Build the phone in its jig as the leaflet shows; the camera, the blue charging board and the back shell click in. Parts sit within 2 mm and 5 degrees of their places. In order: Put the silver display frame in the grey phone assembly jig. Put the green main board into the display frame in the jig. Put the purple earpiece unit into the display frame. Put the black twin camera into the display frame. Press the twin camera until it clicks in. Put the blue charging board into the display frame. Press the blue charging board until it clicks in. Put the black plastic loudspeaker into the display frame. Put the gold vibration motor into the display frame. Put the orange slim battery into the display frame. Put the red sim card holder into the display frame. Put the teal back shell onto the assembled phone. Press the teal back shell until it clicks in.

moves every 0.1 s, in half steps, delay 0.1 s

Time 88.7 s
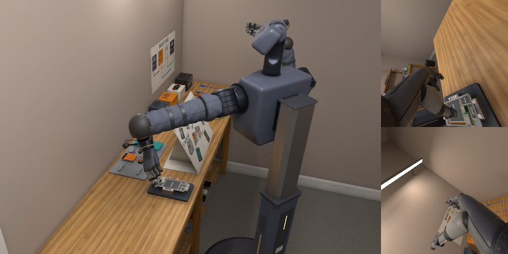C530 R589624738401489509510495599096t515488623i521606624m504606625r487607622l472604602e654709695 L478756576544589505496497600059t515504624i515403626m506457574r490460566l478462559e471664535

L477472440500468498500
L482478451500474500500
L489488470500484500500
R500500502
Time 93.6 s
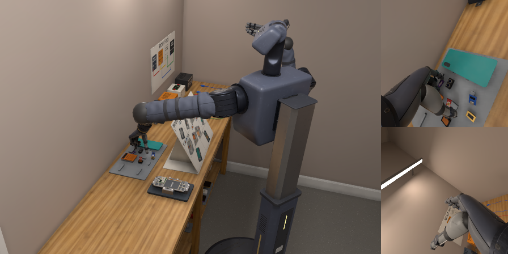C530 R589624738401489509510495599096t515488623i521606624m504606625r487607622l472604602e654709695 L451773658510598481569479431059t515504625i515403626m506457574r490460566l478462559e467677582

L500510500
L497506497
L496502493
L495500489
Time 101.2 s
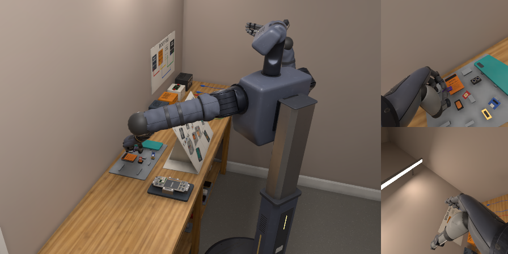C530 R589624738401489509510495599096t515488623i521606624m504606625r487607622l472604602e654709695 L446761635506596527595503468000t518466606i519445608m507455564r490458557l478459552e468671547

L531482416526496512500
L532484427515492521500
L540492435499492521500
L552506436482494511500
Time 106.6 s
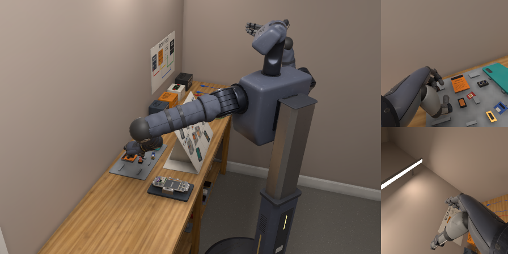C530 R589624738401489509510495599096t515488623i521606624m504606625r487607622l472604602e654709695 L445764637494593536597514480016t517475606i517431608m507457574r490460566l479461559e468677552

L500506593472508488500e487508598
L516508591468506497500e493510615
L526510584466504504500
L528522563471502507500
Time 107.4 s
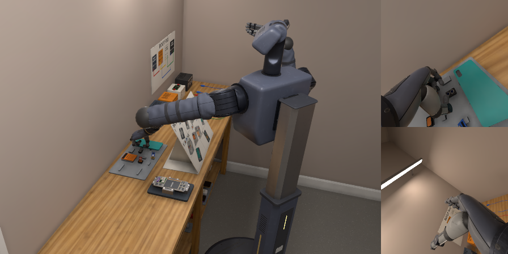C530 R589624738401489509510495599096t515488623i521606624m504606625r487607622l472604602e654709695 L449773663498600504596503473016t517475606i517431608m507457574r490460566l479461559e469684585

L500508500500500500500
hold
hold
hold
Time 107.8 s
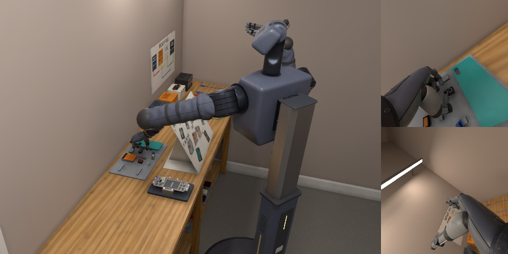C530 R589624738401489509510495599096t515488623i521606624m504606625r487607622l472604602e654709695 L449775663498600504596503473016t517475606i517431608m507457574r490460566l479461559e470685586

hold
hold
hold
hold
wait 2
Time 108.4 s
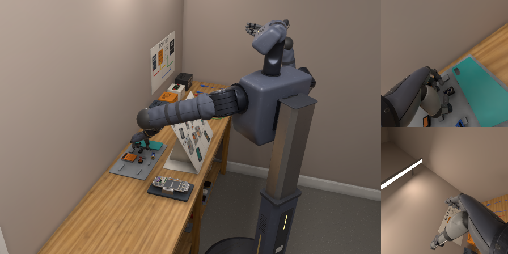C530 R589624738401489509510495599096t515488623i521606624m504606625r487607622l472604602e654709695 L449775663498600504596503473016t517475606i517431608m507457574r490460566l479461559e470685586

L500508500
L502516500
L502518501
L500516500
L500514500
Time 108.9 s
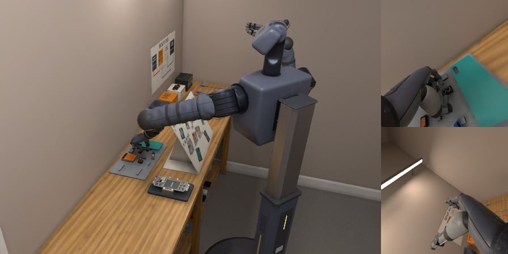C530 R589624738401489509510495599096t515488623i521606624m504606625r487607622l472604602e654709695 L449778664498600504596503473016t517475606i517431608m507457574r490460566l479461559e471687587

L502510500
L500504500
L500502500
hold
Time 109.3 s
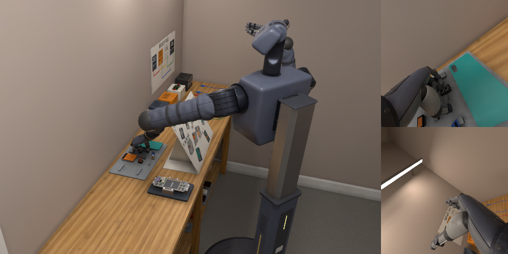C530 R589624738401489509510495599096t515488623i521606624m504606625r487607622l472604602e654709695 L449780663498600504596503473016t517475606i517431608m507457574r490460566l479461559e471688587

Lt501496500i501505500
Lt501495500i501506500
hold
Li500506500
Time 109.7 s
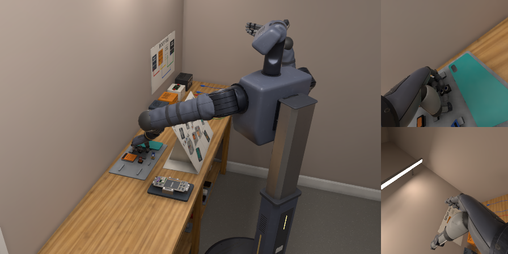C530 R589624738401489509510495599096t515488623i521606624m504606625r487607622l472604602e654709695 L449780664498600504596503473010t518471606i518436608m507457574r490460566l479461559e471688587

Li500506500
Lt500499500
Li500501499
Lt500499499i501502498m500500499r500500499
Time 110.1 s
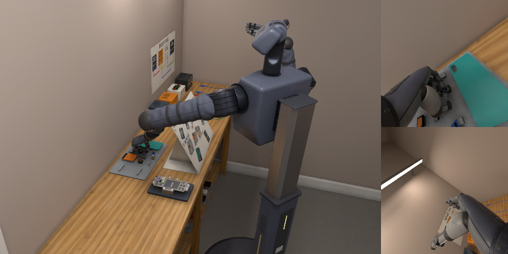C530 R589624738401489509510495599096t515488623i521606624m504606625r487607622l472604602e654709695 L449780664498600504596503473007t518470607i518440609m507457574r490460566l479461559e471688587

Lt500497498i501504497m500500497r500500497l500500497
hold
Lt500497498i500505498m500500497r500500497l501500497
Lm500500497r500500497l501499498
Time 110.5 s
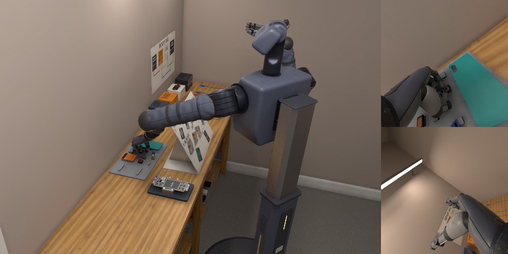C530 R589624738401489509510495599096t515488623i521606624m504606625r487607622l472604602e654709695 L449780664498600504596503473006t518469606i518440608m507457571r490460563l479461557e471688587

Lm500500497l501499498
Lm500500497r500500497l500500498
L500496500t500498499m500500497l500500498
L500490500
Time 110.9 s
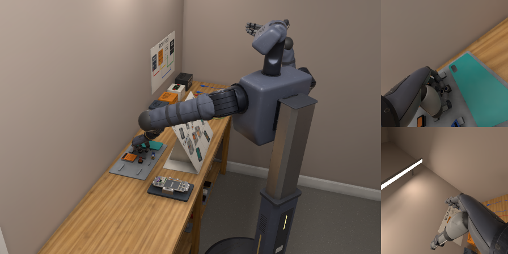C530 R589624738401489509510495599096t515488623i521606624m504606625r487607622l472604602e654709695 L449780663498600504596503473006t518469606i518440608m507457567r490460560l479460554e471688587

L498480500m500499498r500499498l500499498e493484496
L500470500e490480494
L502460500e489476488
L500456500i501505498m500500499r500498499e489476488
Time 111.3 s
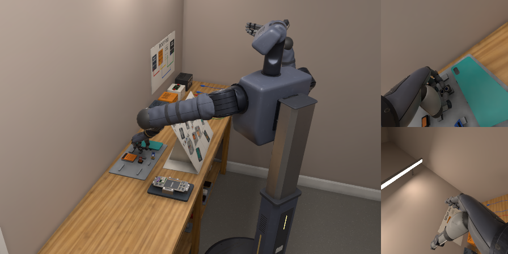C530 R589624738401489509510495599096t515488623i521606624m504606625r487607622l472604602e654709695 L449774664498600504596503473006t518469607i518440608m507456565r490460558l478459552e469684585

L500470500
hold
hold
hold
L492496483501514496500
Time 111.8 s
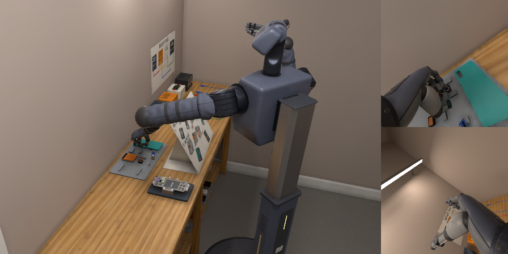C530 R589624738401489509510495599096t515488623i521606624m504606625r487607622l472604602e654709695 L449770664498600504596503473006t518469607i518440608m507456565r490458558l478459552e468682585

L485490464504528491500
L481486449506534490500
L485486440508536492500
L492488426507536494500
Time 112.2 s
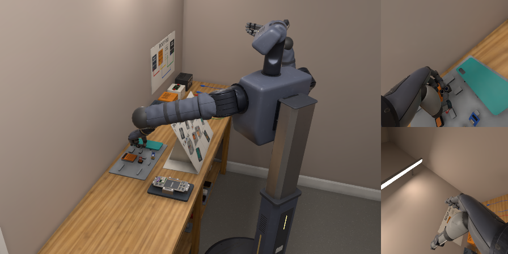C530 R589624738401489509510495599096t515488623i521606624m504606625r487607622l472604602e654709695 L447768656505600507589499454006t518469607i518440608m507456565r490458558l478459552e466677570

L501490411505536495500
L511490401501532498500
L520490394500526502500
L528486396501518506500
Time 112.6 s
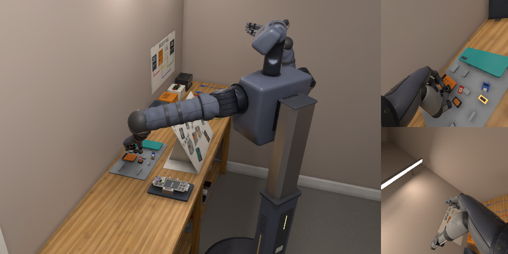C530 R589624738401489509510495599096t515488623i521606624m504606625r487607622l472604602e654709695 L447765637509599508575499434006t518469607i518440608m507456565r490458558l478459552e467670548

L535476399502514508500
L541464406504512507500
L547456415506512507500
L550462426506522507500
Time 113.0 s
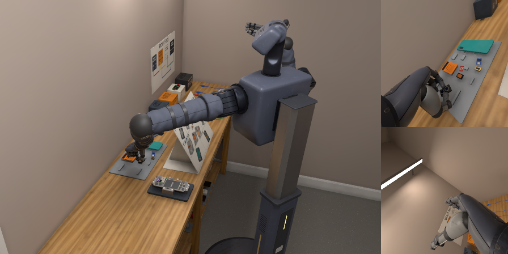C530 R589624738401489509510495599096t515488623i521606624m504606625r487607622l472604602e654709695 L455759615504600509567504426006t518469607i518440608m507456565r490458558l478459552e475660528

L549476439504532507500
L542490451501536504500
L534500461499536502500
L527508467497538503500
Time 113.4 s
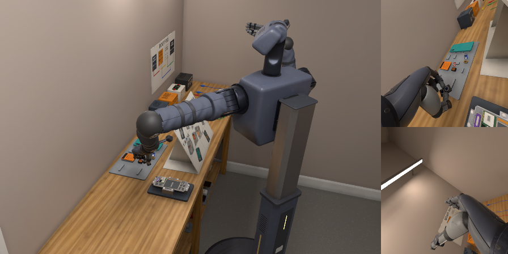C530 R590624738401489509510495599096t515488623i521606624m504606625r487607622l472604602e654709695 L465755603501599511549509413006t518469607i518440608m507456565r490458558l478459552e481653519

L525512469496538501500t499497497
L526512471496538501500
L526514473496536501500
L524516474496536501500
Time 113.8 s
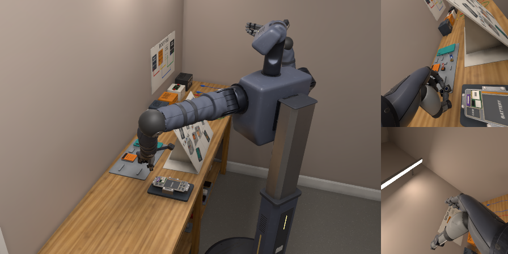C530 R589624738401489509510495599096t515488623i521606624m504606625r487607622l472604602e654709695 L471757597502600508522507403006t518468607i518440609m507456565r490458558l478459552e482651518

L523518474498538500500
L523520476498538499500
L523524476496536499500
L523530476496536499500
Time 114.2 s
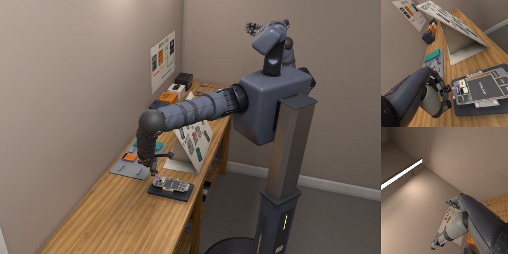C530 R589624738401489509510495599096t515488623i521606624m504606625r487607622l472604602e654709695 L476761591504600505495505400006t518468606i518440609m507456565r490458558l478459552e481652519

L520532479496534499500
L513532487498524500500
L507530494498512500500
L501518498
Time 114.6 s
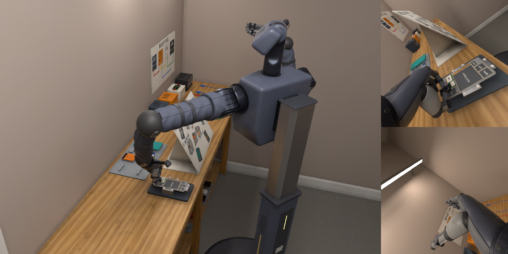C530 R589624738401489509510495599096t515488623i521606624m504606625r487607622l472604602e654709695 L479768587504600502474503403006t518468606i518440609m507456565r490458558l478459552e479655522

hold
hold
hold
L500500500
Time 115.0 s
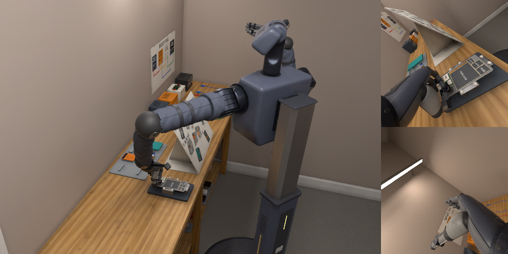C530 R589624738401489509510495599096t515488623i521606624m504606625r487607622l472604602e654709695 L480769587504600501473502404006t518468606i518440609m507456565r490458558l478459552e478656522

hold
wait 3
L500504502
L500510502500502500500
L502512501
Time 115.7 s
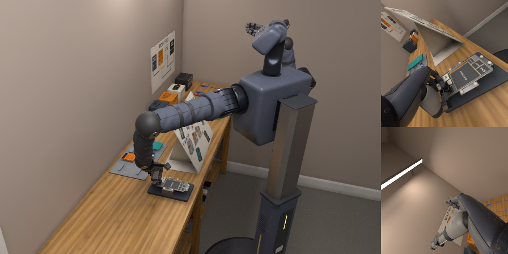C530 R589624738401489509510495599096t515488623i521606624m504606625r487607622l472604602e654709695 L480770587504600501473502404006t518468606i518440609m507456565r490458558l478459552e478657523

L502512501
L500510502
Lt500498499i501504498
L500502500t500499499i500502499
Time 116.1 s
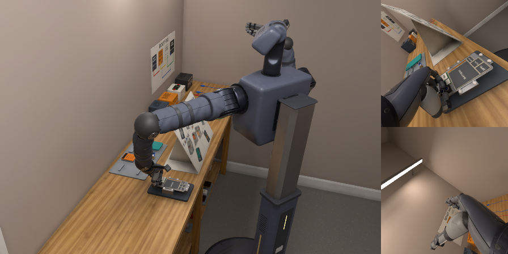C530 R589624738401489509510495599096t515488623i521606624m504606625r487607622l472604602e654709695 L480772587504600501473502404006t518468606i518440609m507456565r490458558l478459552e477658524

Lt500501500i500499500
Lt500502500i500498500
Lt500504500i500496500
Li499495500m500500501r500500501l500500501
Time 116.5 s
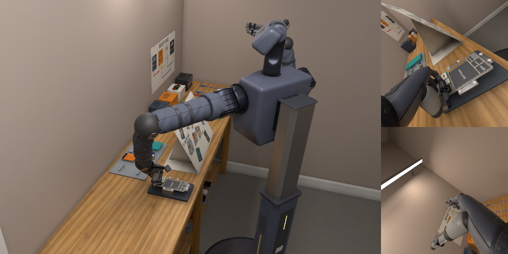C530 R589624738401489509510495599096t515488623i521606624m504606625r487607622l472604602e654709695 L480772587504600501473502404008t518470607i518439609m507456565r490458558l478459552e477658524

Lt500501500
hold
Lm500500501
Li500499500
hold
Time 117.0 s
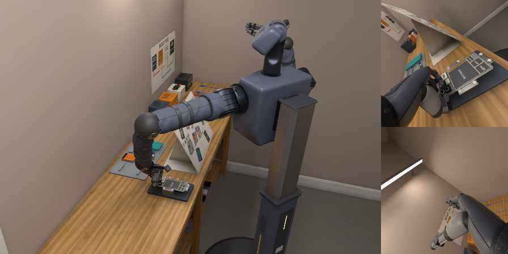C530 R589624738401489509510495599096t515488623i521606624m504606625r487607622l472604602e654709695 L480772587504600501473502404012t518471607i517434609m507456566r490458559l478459553e477658524

hold
L500492500
L500484500500502500500t500496500i501505499m499501508r500502508l501502507
L500488500502512501500t500495500i501506499
L500496500503520505500i501506499m500500507
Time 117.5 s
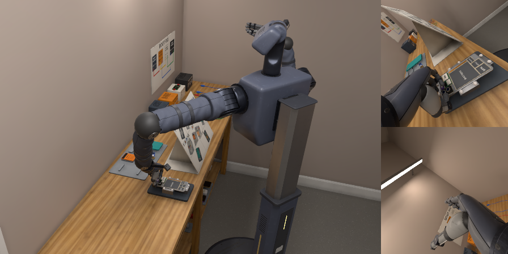C530 R589624738401489509510495599096t515488623i521606624m504606625r487607622l472604602e654709695 L480770587504600501469503405007t518469607i518437608m506457572r490460564l479461558e478657523

L500500502504526507500i500505500
L500500502503524505500i500505500
L500500500501516504500t499499500i500505500
Lt500498500i501505500
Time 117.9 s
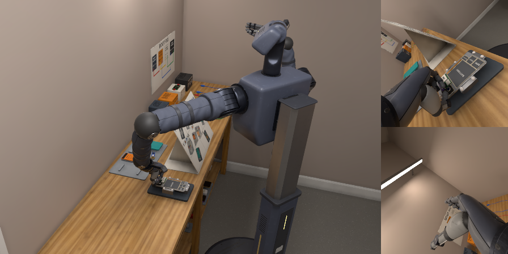C530 R589624738401489509510495599096t515488623i521606624m504606625r487607622l472604602e654709695 L479770588500600503454503411002t518466607i518443608m507456574r490460566l479461560e477657524

L500504500t500497500i501505500
L500506500t500497500i501505500
L500506500t500496500
L500504500
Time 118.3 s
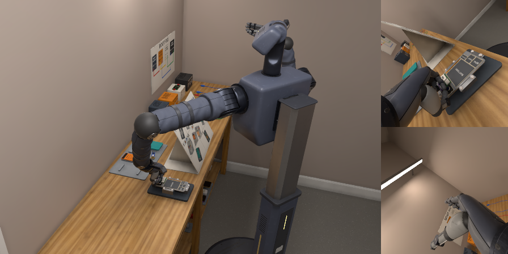C530 R589624738401489509510495599096t515488623i521606624m504606625r487607622l472604602e654709695 L479771588500600503454503411000t518463607i520449608m507456574r490460566l479461560e477658525

L498504500t500496500
L494504501t500496500
L496504499t500496500
L499504494t501495497i501506497m500500499r500500499l500500499
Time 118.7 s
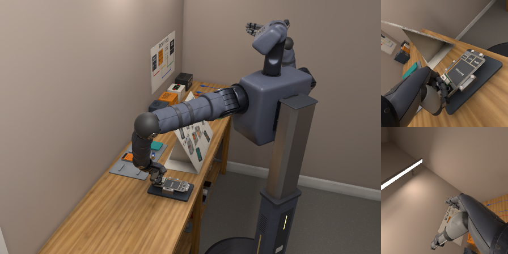C530 R590624738401489509510495599096t515488623i521606624m504606625r487607622l472604602e654709695 L479771588500600503454503411000t518460607i520448608m507456574r490460566l479461560e477658525

L502504493t503483487i504517487m500500497r500500497l500500498
L505504495t505473476i506526476l501500497
L506504499t506471473i507527473m500500497r500500497
L507504502t506471473m500500497r500500497l501499497
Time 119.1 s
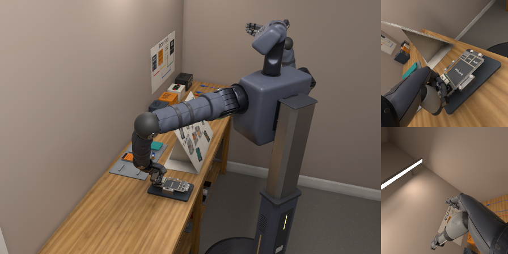C530 R589624738401489509510495599096t515488623i521606624m504606625r487607622l472604602e654709695 L480771587500600503454503411000t517458606i520449607m507456571r490460563l479461557e477658524

L503504505m500500497r500500497
L500504508m500500497r500500497l500500498
L496502507m500500497r500500497l500500498
L493502506t506472474i507527474m500500497l500500498
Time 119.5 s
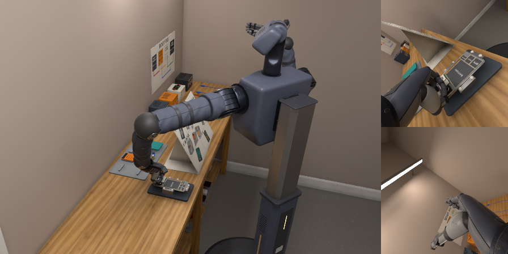C530 R590624738401489509510495599096t515488623i521606624m504606625r487607622l472604602e654709695 L480771588500600503454502411000t517458606i519449607m507456568r490460560l479460555e477658525

L492504502t506473475i507526475m500500497r500499497l500499498
L493504498t506473476i507526476m500500497l500499498
L499502496m500499498
L501504496i507525477r499499499l500499499
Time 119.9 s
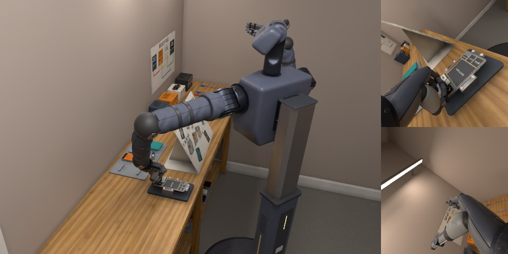C530 R590624738401489509510495599096t515488623i521606624m504606625r487607622l472604602e654709695 L479771588500600503454503411000t517458606i519449607m507456564r490459557l479459552e477658525

L501510496t505475478i506524478r499498499
L501516498
L501522498500500500500t506473476i507526476
L501528496t506471473i507527473
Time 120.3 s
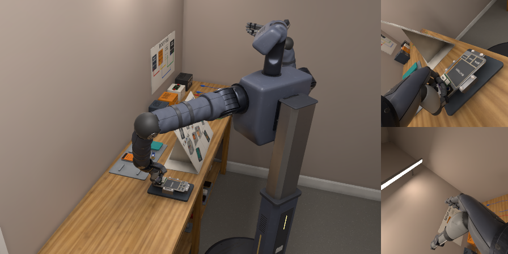C530 R590624738401489509510495599096t515488623i521606624m504606625r487607622l472604602e654709695 L479772588500600504454503411000t517458605i519449607m507455564r490458557l478459552e476659525

L501534496i507527474m500500499
L501540496t506472475l500500499
L501544498i507529477r500499499
L502548500t506473479i507530479
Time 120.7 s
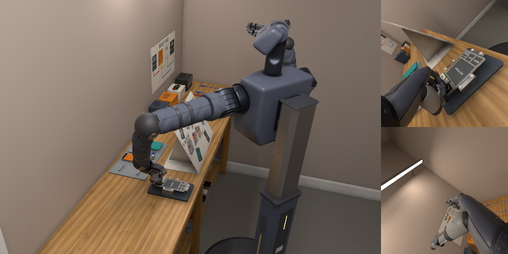C530 R591624737401488509510495599096t515488623i521606624m504606625r487607622l472604602e654709695 L479773588500600504455504411000t517456602i520445603m507455563r490457556l478459551e476659526

Lt506474480
R486502503 L492504502500500498500t500501505i499501505m499501511r500503510l501502509
hold
Li500503502
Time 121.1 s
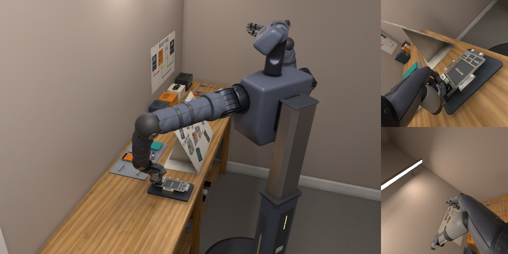C530 R590625738401489509510495599096t515488623i521606624m504606625r487607622l472604602e654709695 L479772588501600504455504411000t517457605i519447606m506457571r490460563l479461557e476659525

Lt502491496i502508497m500500502r500500502l500500501
Lt504480486i504519487m500500498r500499498l500500498
L498510500t507471474i506527476m500500497r500500497
L500508498i503525477m500500497r500500497l501500497
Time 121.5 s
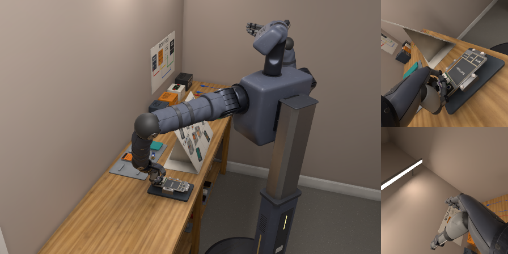C530 R590624738401489509510495599096t515488623i521606624m504606625r487607622l472604602e654709695 L479772588501600504455504411000t516456604i521447606m506457571r490459564l479461558e476659525

L498506499t507473475i505525477m500500497r500500497
L496496501500500502500t507476478i505523479
L496480507501502504500t505487490i503514490m500500501r500500501l500500501
R498500500 L497470521501510506500t503502499i500501499m500501503
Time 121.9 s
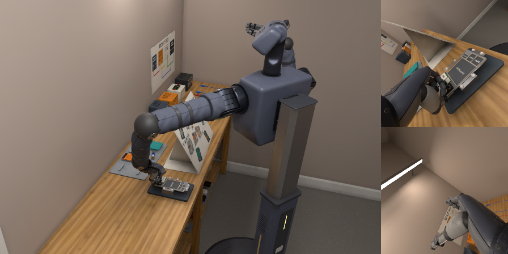C530 R589624738401489509510495599096t515488623i521606624m504606625r487607622l472604602e654709695 L478770589499600505454504411000t515455605i519447607m506457569r490460561l479461556e477658524

L495472540505520513500t502508502i499495501m500500505r500500502
L494480553509526519500t502508502m500500503r500500502l500500502
L494488559511526520500m500500502r500500502
L494496561511528518500t500508500i499493500m500500501r500500502l500500502
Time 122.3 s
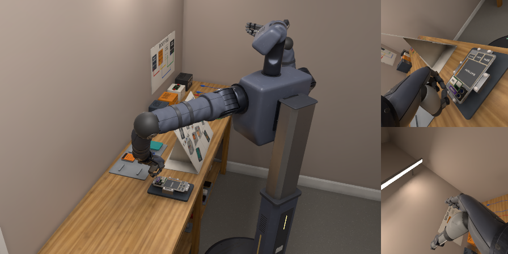C530 R589624738401489509510495599096t515488623i521606624m504606625r487607622l472604602e654709695 L477766599489599511439502420000t517463606i519443608m506457573r490460564l479461558e476659526

L491500564510530516500t500512501i499489500r500500502
L489502566509532512500
L490502568509532510500t500507500i499494500
L488504571508534506500
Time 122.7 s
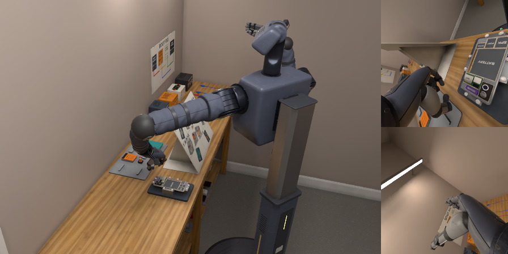C530 R589624738401489509510495599096t515488623i521606624m504606625r487607622l472604602e654709695 L474766613483596521423500437015t517474607i518432608m506457574r490460566l478461559e472665534

L487504573507534502500
L487504573509534502500
L488502571512534505500
R502500500 L489502566514532507500e489526556
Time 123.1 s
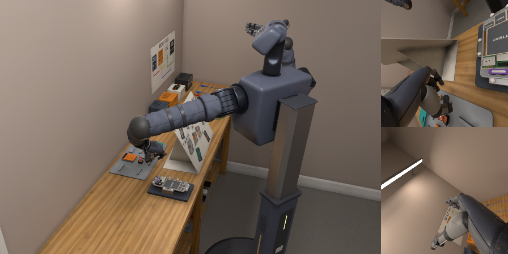C530 R589624738401489509510495599096t515488623i521606624m504606625r487607622l472604602e654709695 L472766629487594531409501459016t517475606i517432608m506457574r490460566l478461559e468673546

L489502566514530507500e490524560
L487502567514532507500
L487500567515532504500
L487502565515532504500
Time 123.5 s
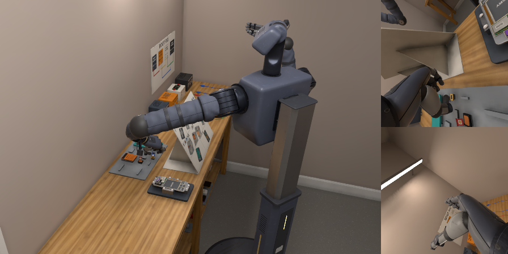C530 R589624738401489509510495599096t515488623i521606624m504606625r487607622l472604602e654709695 L469766644492589544402501481016t517475606i517432608m506457574r490460566l478461559e467679559

L487506565515530503500
L488516561515530503500
L489530550515528503500
L493538532511520502500
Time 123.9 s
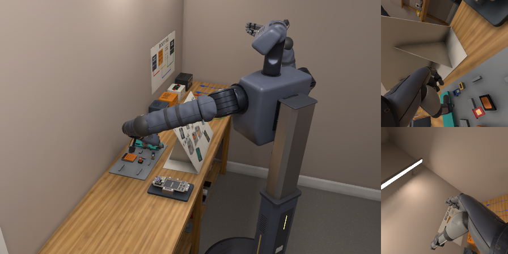C530 R589624738401489509510495599096t515488623i521606624m504606625r487607622l472604602e654709695 L467770657502584555400500504016t517475606i517432608m506457574r490460566l478461559e469687575

L497536515504510501500
L499524502
L500510498
hold
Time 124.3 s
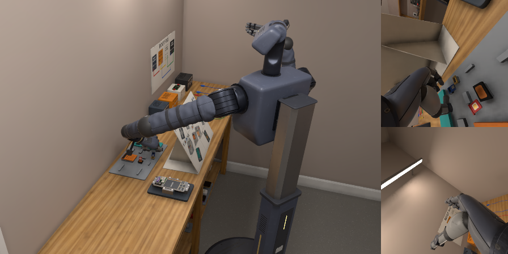C530 R589624738401489509510495599096t515488623i521606624m504606625r487607622l472604602e654709695 L467775659504582556400499509016t517475606i517432608m506457574r490460566l478461559e471691580

hold
hold
hold
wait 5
L502508501
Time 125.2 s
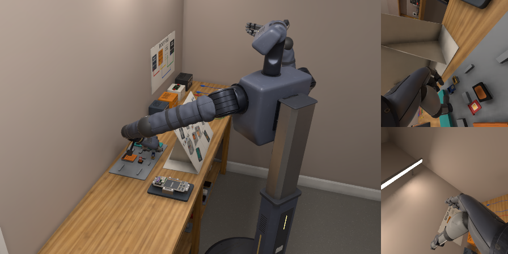C530 R589624738401489509510495599096t515488623i521606624m504606625r487607622l472604602e654709695 L467775659504583556400499508016t517475606i517432608m506457574r490460566l478461559e471691580

L502516501498500499500
L502520501
L502518501
L502514501498500500500
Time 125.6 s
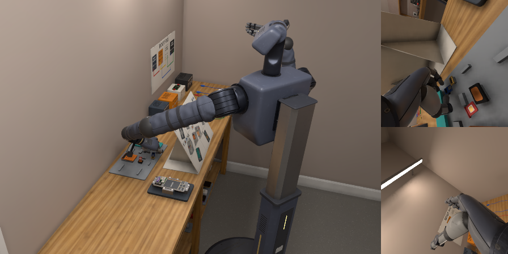C530 R589624738401489509510495599096t515488623i521606624m504606625r487607622l472604602e654709695 L467779660505583555400500508016t517475606i517432608m506457574r490460566l478461559e473693583

L500508500
L500504500
hold
hold
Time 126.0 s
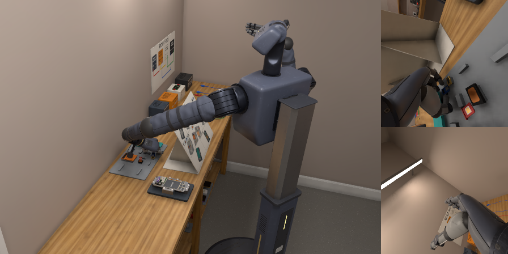C530 R589624738401489509510495599096t515488623i521606624m504606625r487607622l472604602e654709695 L467780660505584555400500508016t517475606i517432608m506457574r490460566l478461559e473694584

Lt500496500i500504500
Lt500495500i500505500
hold
Lt500497500i500505500
Li501505500
